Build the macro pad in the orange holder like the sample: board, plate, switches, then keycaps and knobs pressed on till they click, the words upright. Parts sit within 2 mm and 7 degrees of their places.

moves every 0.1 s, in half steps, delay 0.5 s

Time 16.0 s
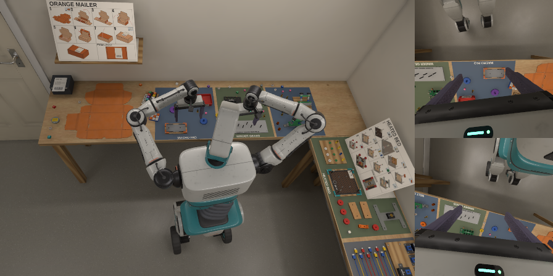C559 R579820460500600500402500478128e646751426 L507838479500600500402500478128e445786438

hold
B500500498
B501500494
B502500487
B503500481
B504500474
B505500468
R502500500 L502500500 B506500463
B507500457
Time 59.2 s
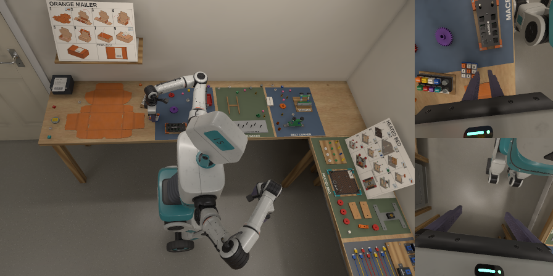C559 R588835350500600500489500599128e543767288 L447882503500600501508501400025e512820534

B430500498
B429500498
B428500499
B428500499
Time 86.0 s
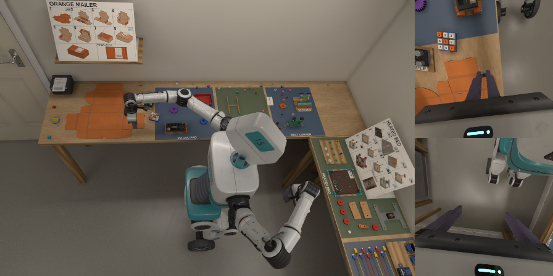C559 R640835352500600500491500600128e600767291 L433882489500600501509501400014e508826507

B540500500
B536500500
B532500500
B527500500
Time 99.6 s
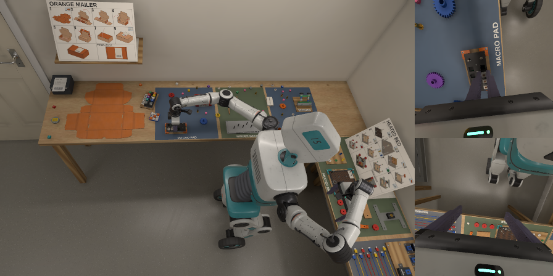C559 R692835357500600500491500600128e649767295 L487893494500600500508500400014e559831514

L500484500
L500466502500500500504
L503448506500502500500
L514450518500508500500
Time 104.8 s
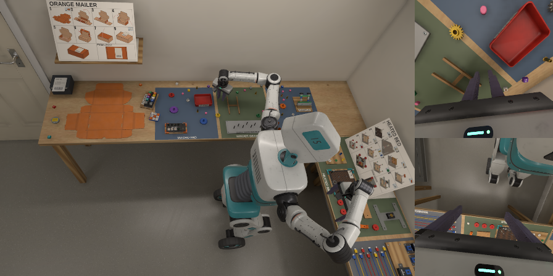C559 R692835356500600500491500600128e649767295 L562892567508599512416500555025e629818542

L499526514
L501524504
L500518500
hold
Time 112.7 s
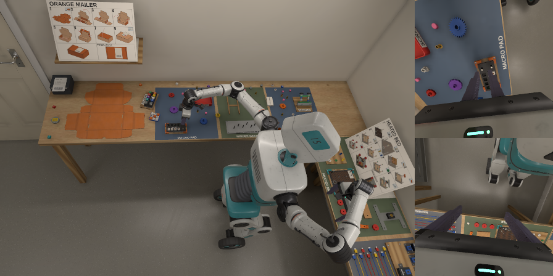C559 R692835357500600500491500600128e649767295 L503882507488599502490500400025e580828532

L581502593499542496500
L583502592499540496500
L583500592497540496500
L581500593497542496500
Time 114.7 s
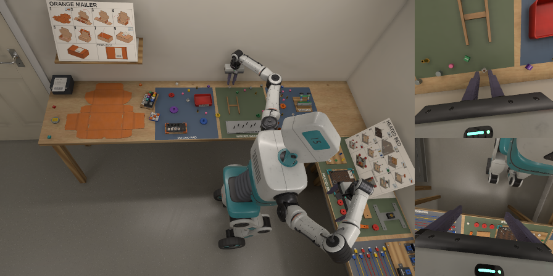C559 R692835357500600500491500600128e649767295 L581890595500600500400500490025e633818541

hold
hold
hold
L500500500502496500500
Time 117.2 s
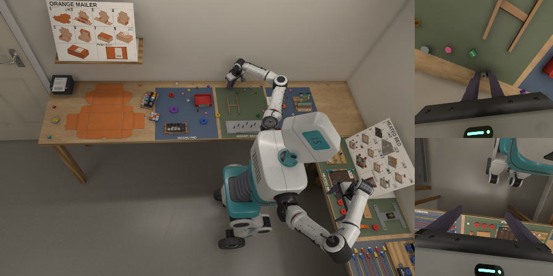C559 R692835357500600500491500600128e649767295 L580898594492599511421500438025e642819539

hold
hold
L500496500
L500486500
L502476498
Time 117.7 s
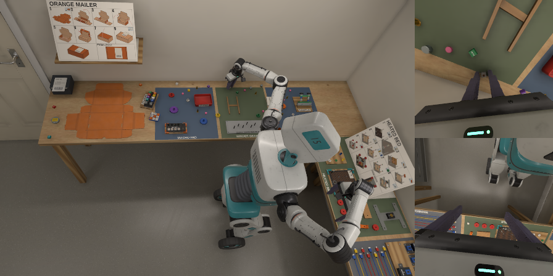C559 R692835357500600500491500600128e649767295 L580897594492599511421500438015e642819539

L502474489
L503476475
L506486446
L509494417
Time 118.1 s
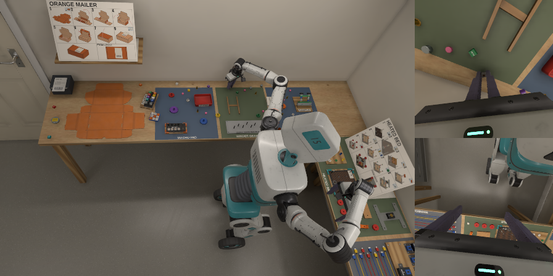C559 R692835357500600500491500600128e649767295 L580897594492599511421500438014e643819539

L509494399
L511484394
L505464409
L497450431498498500500
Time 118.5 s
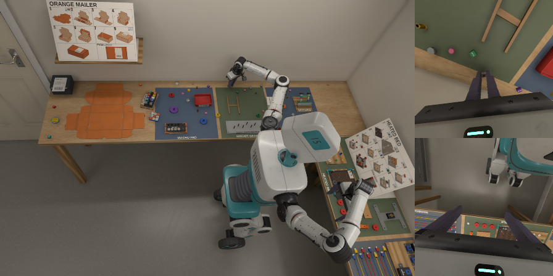C559 R692835357500600500491500600128e649767295 L580891590491599512421501438014e648817537

L476462450498492498500
L454482460498486498500
L424496455498480500500
L403500447498474500500
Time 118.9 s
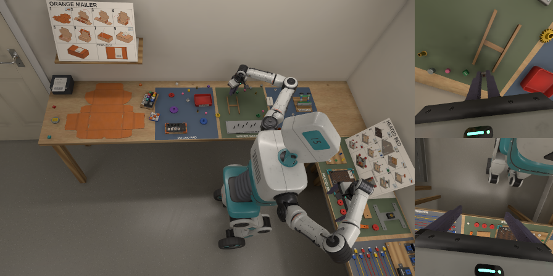C559 R692835357500600500491500600128e649767295 L582888568491599513421501438014e658814531

L391500441500472500500
L389500440500472502500
L389500438500470502500
L390500437500470502500
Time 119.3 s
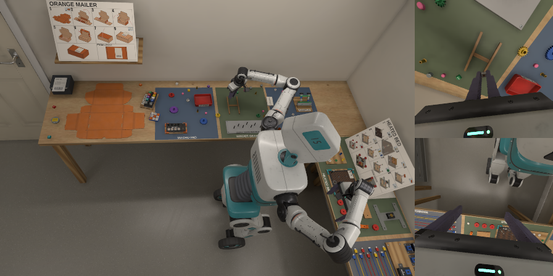C559 R692835357500600500491500600128e649767295 L575881557491599511426501433014e653814534

L391500439500470500500
L389500440500470500500
L389500438500470502500
L389500438500470502500
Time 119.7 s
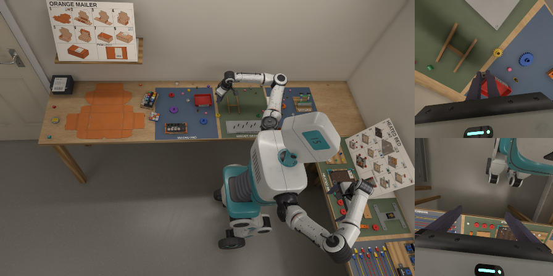C559 R692835357500600500491500600128e649767295 L551882544489599509442501418014e631818541

L389500438500472502500
L389500438500472502500
L390498437500470502500
L391500439500470502500
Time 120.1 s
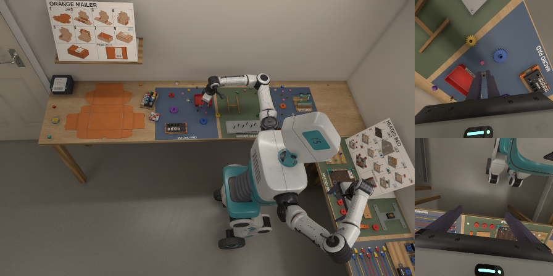C559 R692835357500600500491500600128e649767295 L527882530488599506463501407014e605824541

L396500442501472504500e408498434
L404500447501474504500e420490432
L427504461500480502500
L453510476502488502500
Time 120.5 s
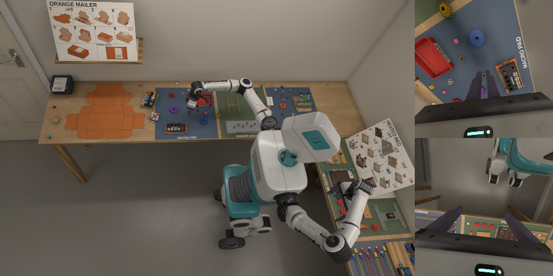C559 R692835357500600500491500600128e649767295 L502882516487599502484500401014e579828532

L476518490
L491522498500498502500
L498516500
hold
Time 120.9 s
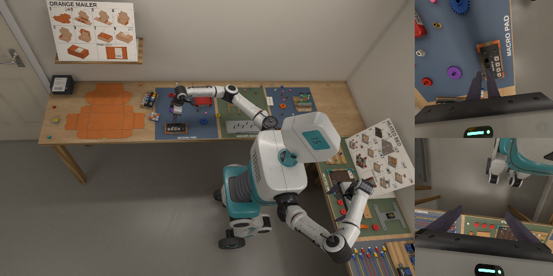C559 R692835357500600500491500600128e649767295 L481882504487599499505500400014e561827516

hold
hold
hold
hold
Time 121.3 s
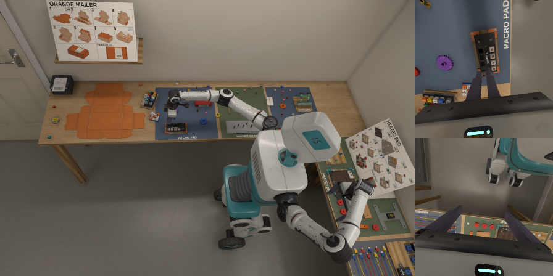C559 R692835357500600500491500600128e649767295 L476886502486599500509501400014e559829514

hold
L500506500
L500514500498500500500
L500522500
L502526500
L502522500
L500516500
L500508500
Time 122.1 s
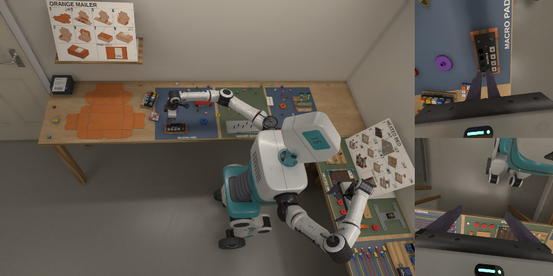C559 R692835357500600500491500600128e649767295 L476887502486599499509501400014e559829514

L500506500
hold
hold
L500502500500500498510
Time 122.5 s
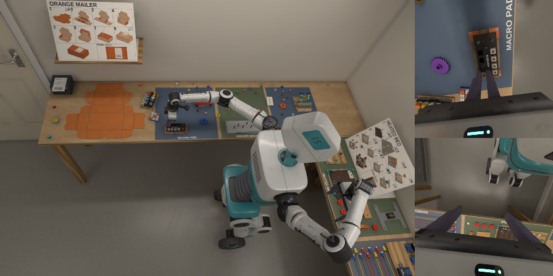C559 R692835357500600500491500600128e649767295 L476891501486599499509500400014e560831514

L500502500500500500507
hold
L500504500500500500500
L500502502
L500492502
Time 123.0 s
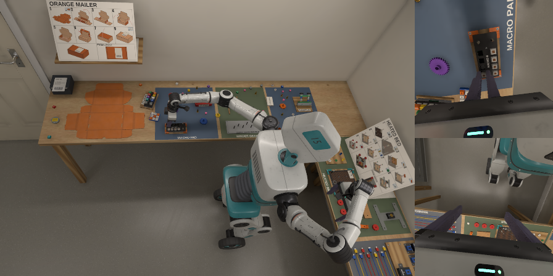C559 R692835357500600500491500600128e649767295 L476892501486599498509500400014e559831514

L500478502500500500504
L502456502
L509446504500502500500
L529462515500508500500
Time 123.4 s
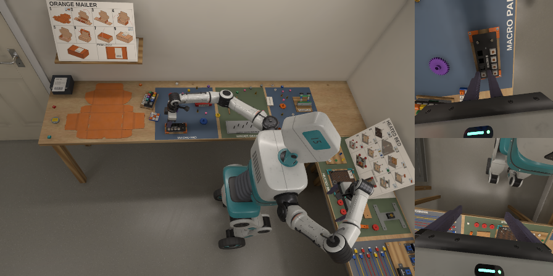C559 R693835356500600500491500600128e649767295 L476892501486599498509500400021e560831514

L552482529500512500500
L576496545500518498500
L594500556500522498500
L603500560500526500500
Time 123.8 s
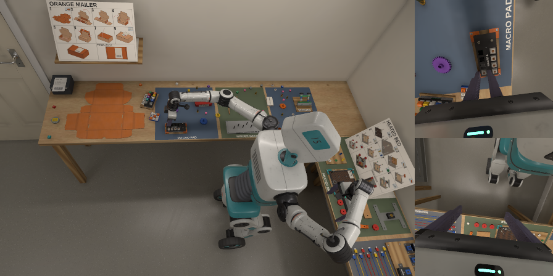C559 R692835357500600500491500600128e649767295 L477886502486599498509500400021e560828515

L607500561498526500500
L607500561498526498500
L607500561500526498500
L608500563500526498500
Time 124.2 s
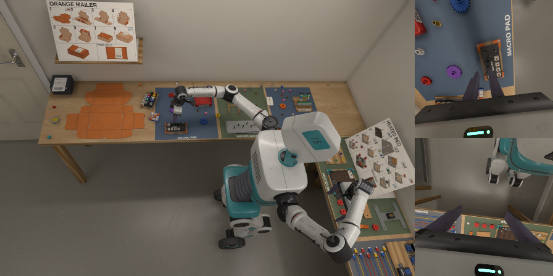C559 R692835357500600500491500600128e649767295 L490882509486599500498500400025e574828528

L608502563500526498500
L605502562498526498500
L607500561498526498500
L607500561500526498500e606478492
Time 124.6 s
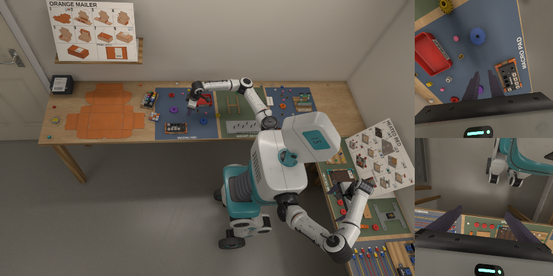C559 R692835357500600500491500600128e649767295 L513882523485599503478500402025e598825540

L605500562500524498500
L605500562500524498500
L607500561500526498500
L607500561500526500500
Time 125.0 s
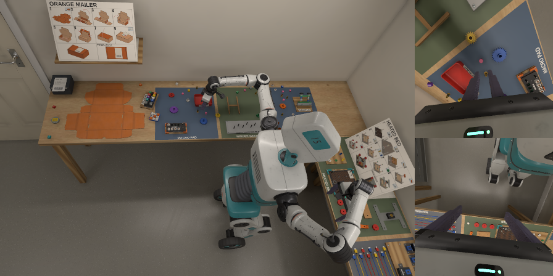C559 R692835357500600500491500600128e649767295 L537882537486599506459500409025e624818542

L607500561500526498500
L605500562500526498500
L605500562500526500500
L608500563502526500500
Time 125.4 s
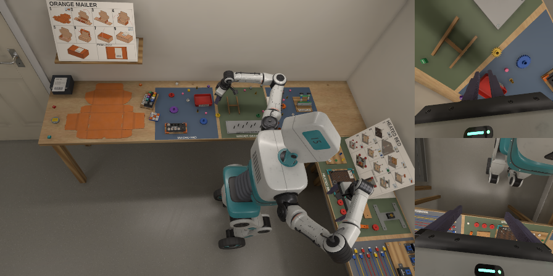C559 R692835357500600500491500600128e649767295 L561882551488599508442500418025e646814537

L607500561502526498500
L605500562500526498500
L607500561500526498500
L607500561502526498500
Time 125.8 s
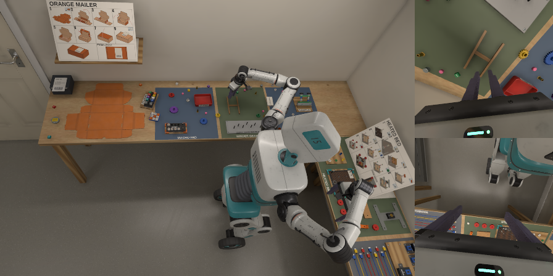C559 R692835357500600500491500600128e649767295 L584882564490599510427499432025e663813528

L607500561502526500500
L607500561500526500500
L607500561500526498500
L605500562502526498500
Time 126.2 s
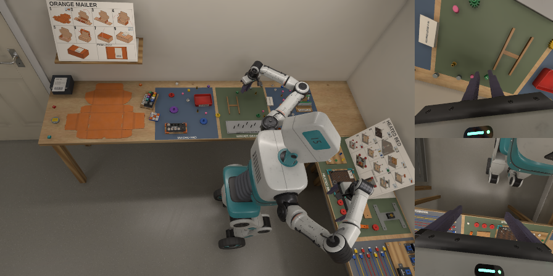C559 R692835357500600500491500600128e649767295 L608882578492599511415499448025e672813521

L605500562502524498500
L599500559502524498500
L589500552502522500500
L567504540502516500500e477502521
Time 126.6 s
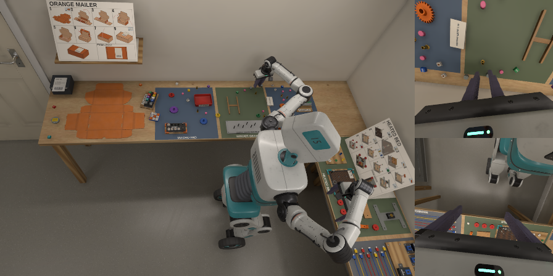C559 R692835357500600500491500600128e649767295 L632882591494599512406499466025e675815519

L542510527502510498500
L519516515
L505522507502502498500
L498514502
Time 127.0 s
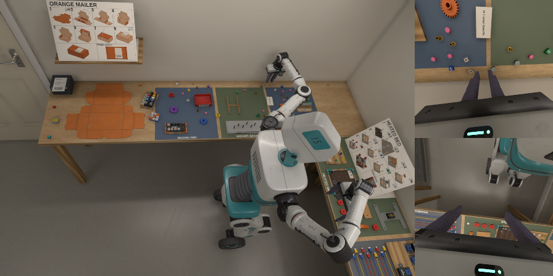C559 R692835357500600500491500600128e649767295 L655882604497599513401499484025e671817522

L498504500
hold
hold
hold
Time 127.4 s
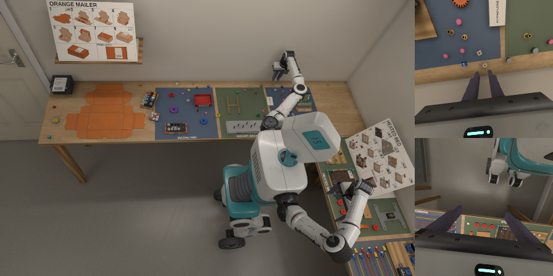C559 R692835357500600500491500600128e649767295 L663885609498599513400500490025e668819525

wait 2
L500490500
L501482496502498500500
L501486482504490501500
L501494463509478502500
L503498438515464505500
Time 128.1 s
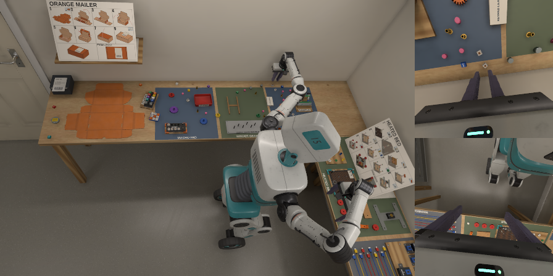C559 R692835357500600500491500600128e649767295 L663886609499599514400500491025e669819525

L502498414522452508500e590512383
L500496400522446510500e581528369
L496498395523444512500e563544368
L498518415517452513500
